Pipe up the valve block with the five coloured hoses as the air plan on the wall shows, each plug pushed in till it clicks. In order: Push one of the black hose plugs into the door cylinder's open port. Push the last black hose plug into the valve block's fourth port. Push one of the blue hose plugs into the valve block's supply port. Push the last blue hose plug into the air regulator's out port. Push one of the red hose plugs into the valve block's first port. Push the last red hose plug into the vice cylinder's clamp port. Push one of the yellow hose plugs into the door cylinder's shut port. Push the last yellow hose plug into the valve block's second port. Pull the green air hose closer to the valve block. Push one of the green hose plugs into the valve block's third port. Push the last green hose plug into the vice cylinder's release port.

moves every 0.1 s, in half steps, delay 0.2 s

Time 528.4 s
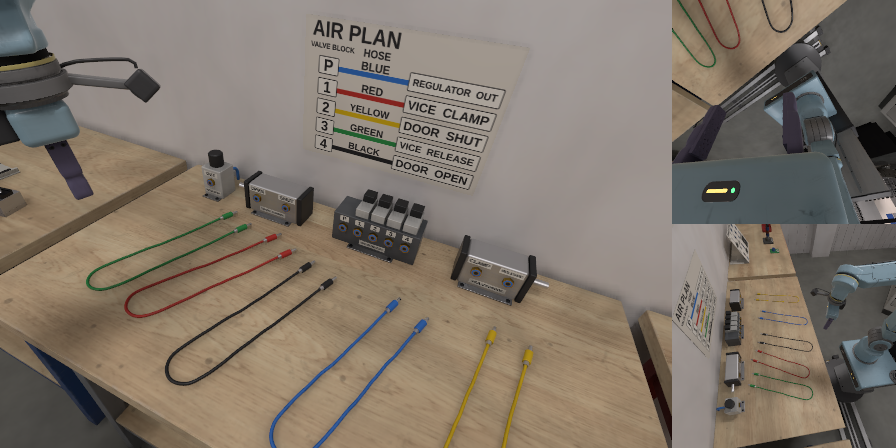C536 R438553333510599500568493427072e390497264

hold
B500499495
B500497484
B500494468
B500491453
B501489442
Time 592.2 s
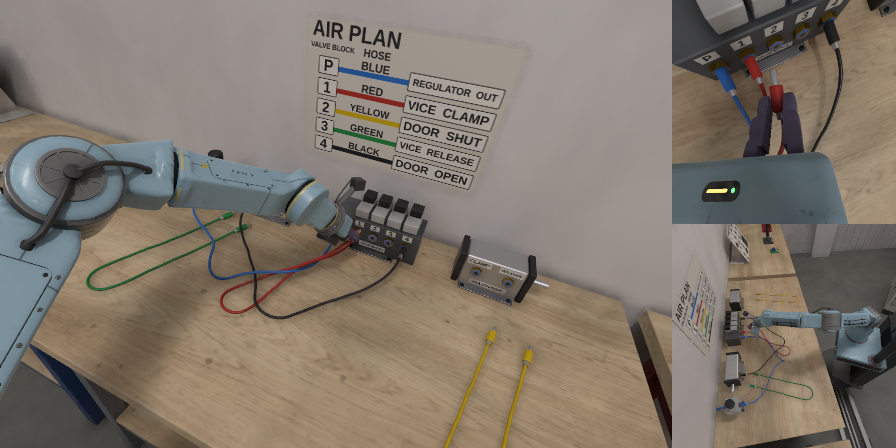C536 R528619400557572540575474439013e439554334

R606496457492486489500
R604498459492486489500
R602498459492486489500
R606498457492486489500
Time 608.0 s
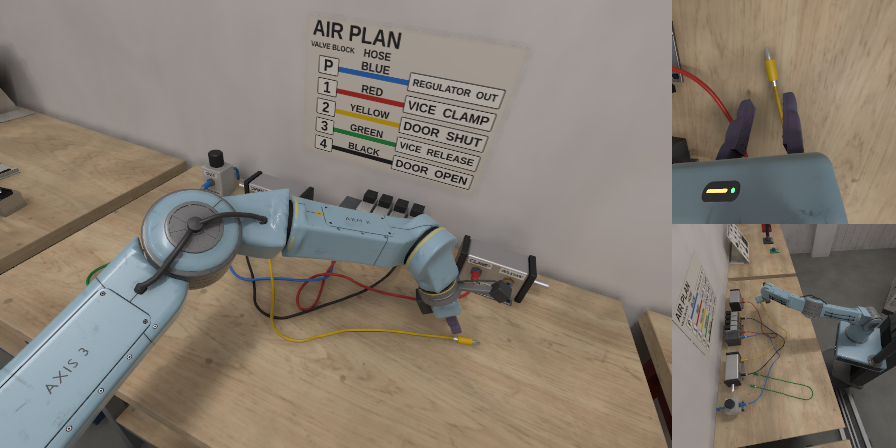C536 R568627350549587492485499401034e467566331

hold
hold
R498500502
hold
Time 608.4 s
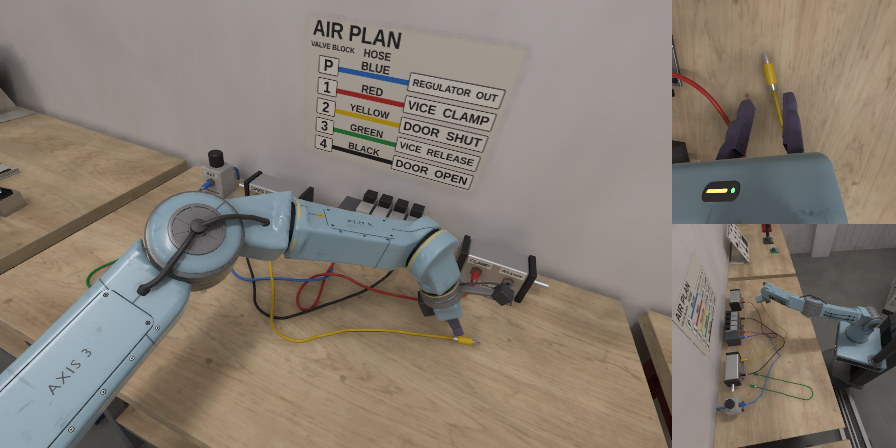C536 R568627350549587492485499401034e467566331

hold
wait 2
R509512502500500500493
R520526506
R526536507500498500500
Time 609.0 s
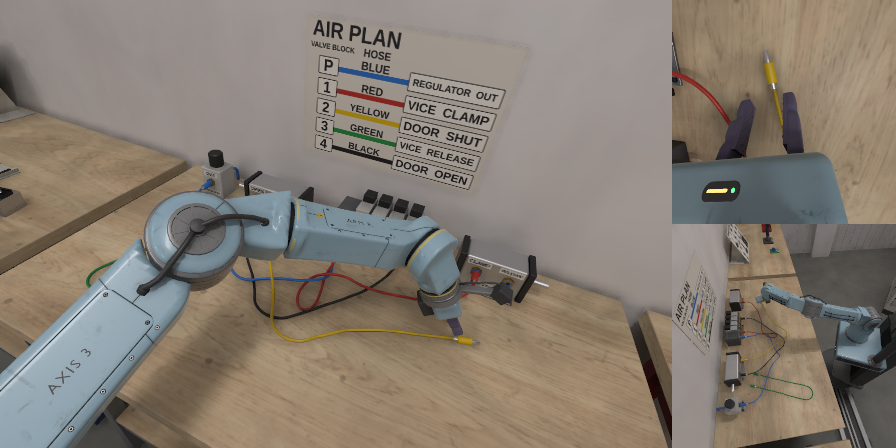C536 R568627350550587492485500401034e468567331

R524534506
R519532502
R516530499
R514526497
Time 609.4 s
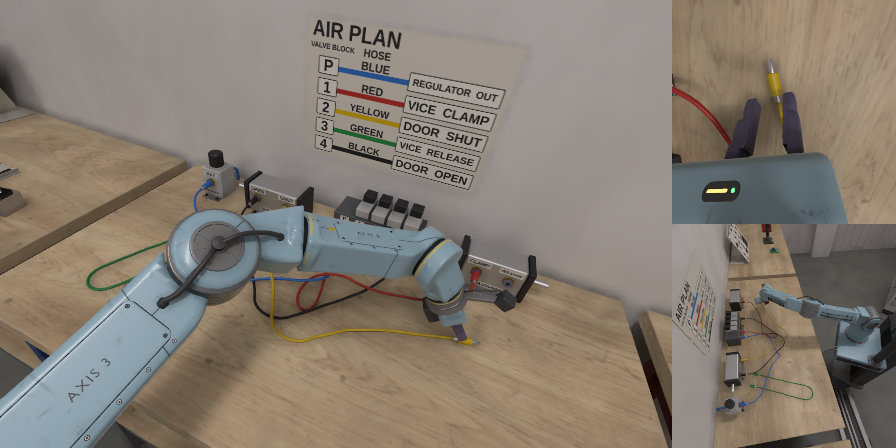C536 R573635352550587493486499401027e473574330

R512522500
R506514501
R501504504
hold
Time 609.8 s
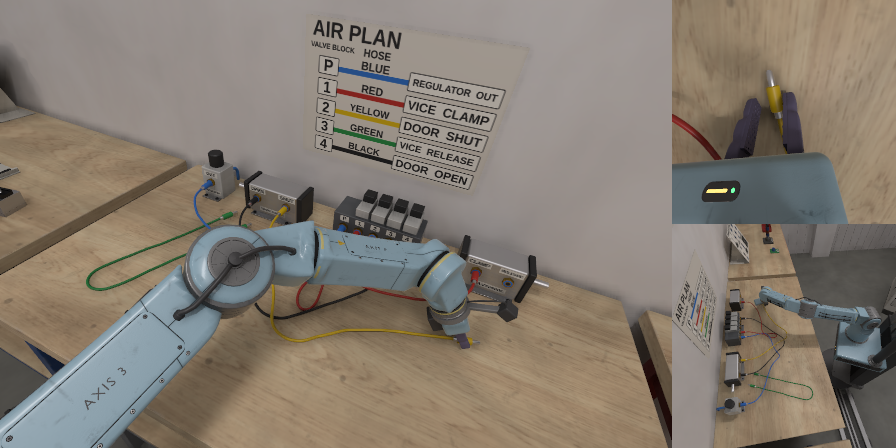C536 R576640351550587493486499401027e476578329

hold
R500500500500500500473
hold
hold
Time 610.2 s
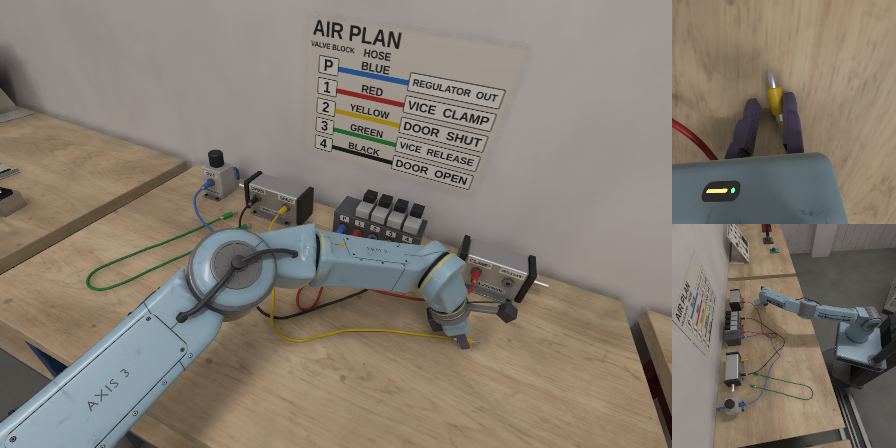C536 R576640352550587493486500401027e476578329

hold
hold
hold
R500496502
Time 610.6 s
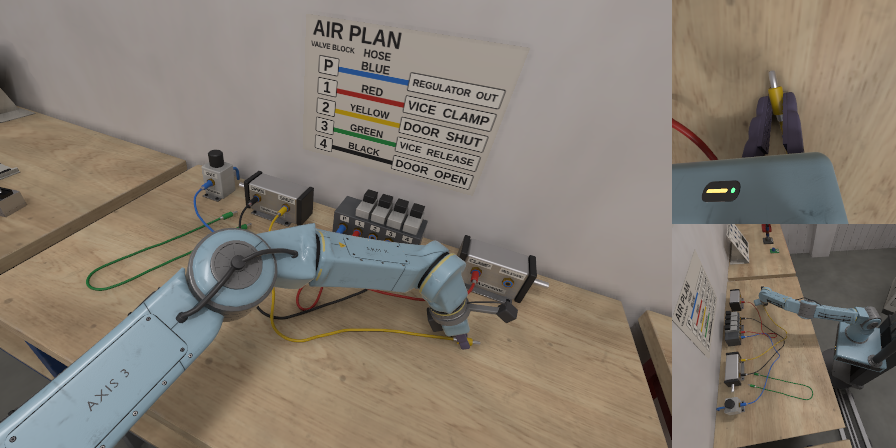C536 R576640352550587493486500401013e476578329

R495478505500496500500
R490456510500490500500
R482432520500484500500
R477420527498480500500e478440492
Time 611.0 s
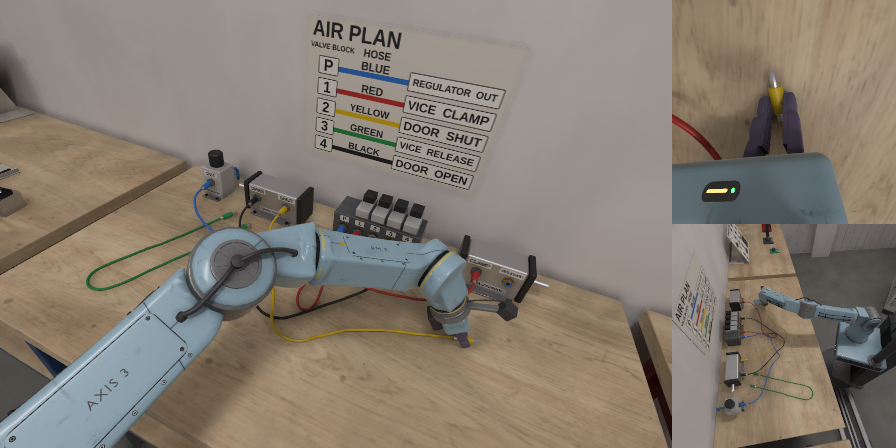C536 R576637353550586494489500401012e475574329

R466432535498472498500e473440495
R460452543498466498500
R458476545496466501500
R460490543498466500500
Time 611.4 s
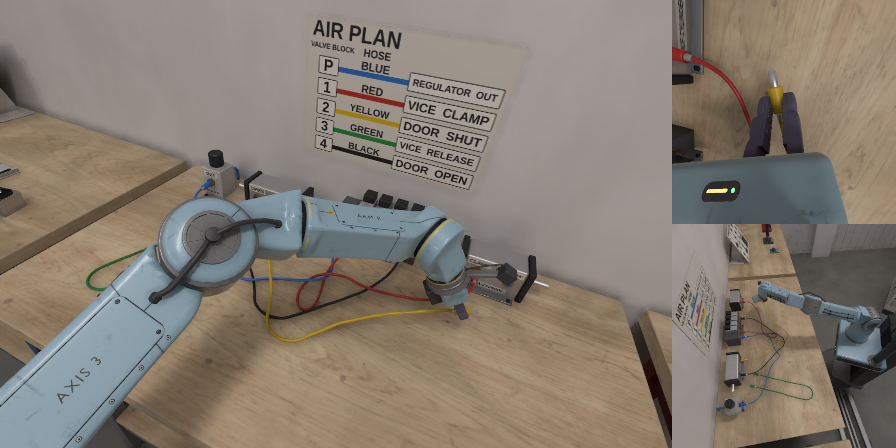C536 R569622360551586503507499400012e468562329

R459498541498464498500
R458498543498464498500
R458498543498466500500
R457498541498466500500
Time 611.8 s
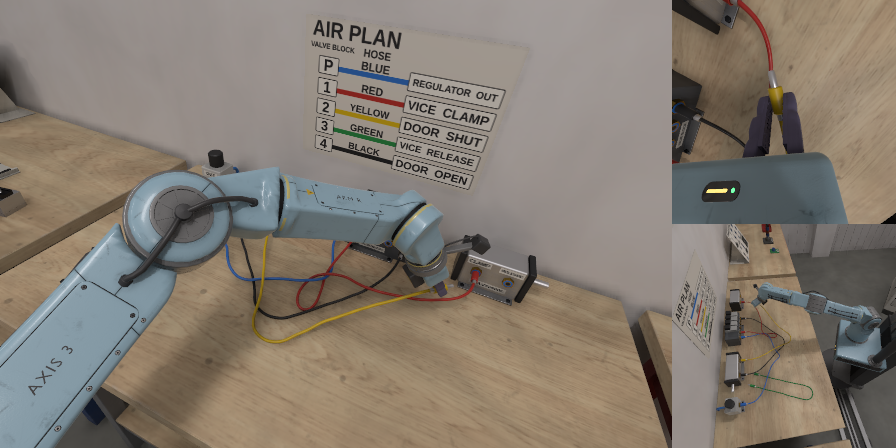C536 R560620369549586514534496406013e462556329

R456498544498464500500
R456498544498464498500
R457498541498464498500
R455496542498464500500
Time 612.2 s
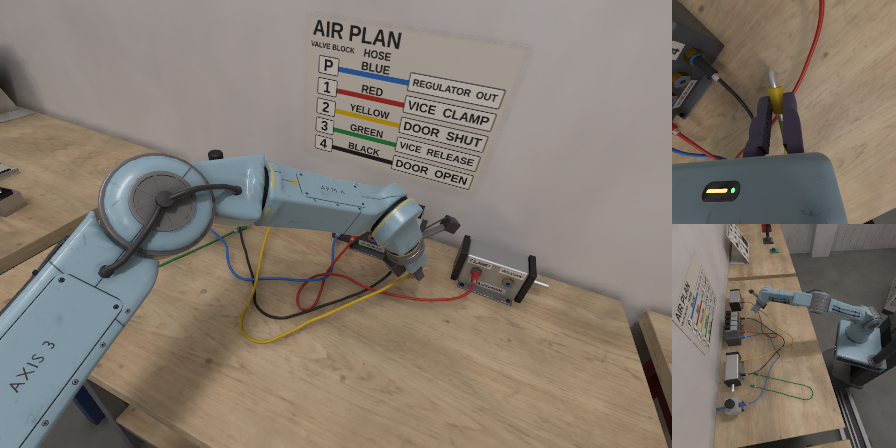C536 R550619379544586525557495418013e459552328

R455498542498466500500
R456498544498466500500
R456500544498464500500
R458508543498466498500
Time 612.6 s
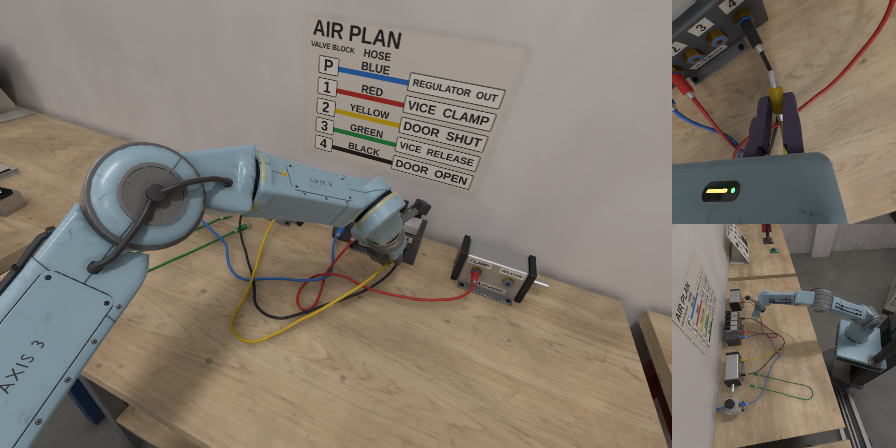C536 R540619388537586535577493437013e458549327

R464528546498472498500
R473548546498480500500
R487552537
R494540524500496500500
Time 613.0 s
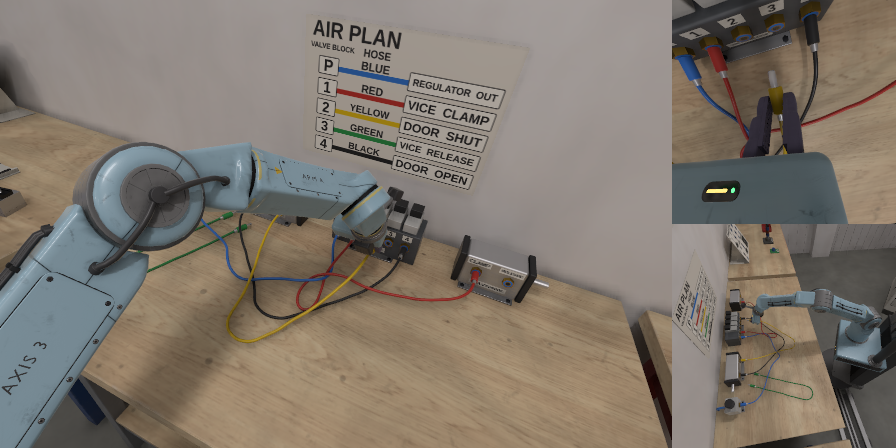C536 R532623398529586541590491457013e459553328

R498520511
hold
hold
hold
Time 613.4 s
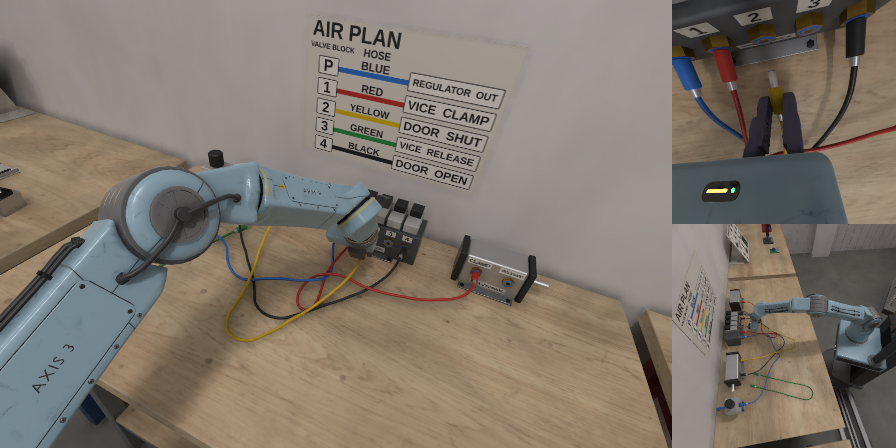C536 R531630402527587542591491459013e460557330

hold
R504500511
R509498523500502500500
R509500525
R509498523
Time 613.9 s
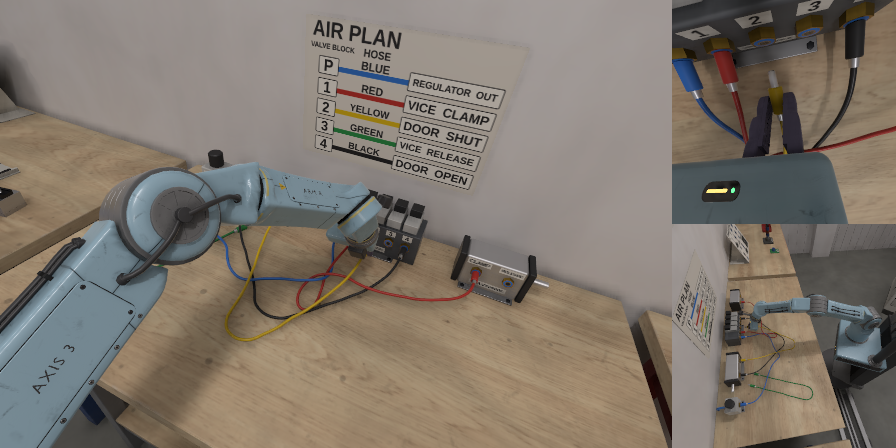C536 R531629404527587542591491459013e461560331

R508500519
R507500515
R507500515
R508500519
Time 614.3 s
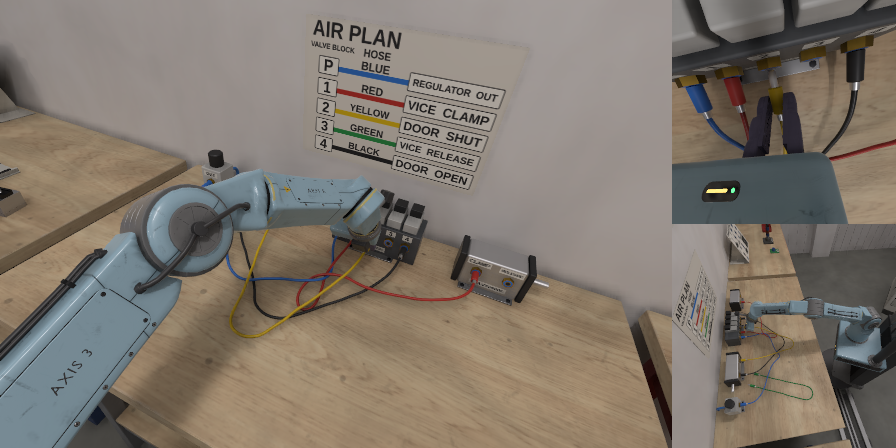C536 R533629408528587542591491458013e463565332

R508500521
R508500521
R508500519
hold
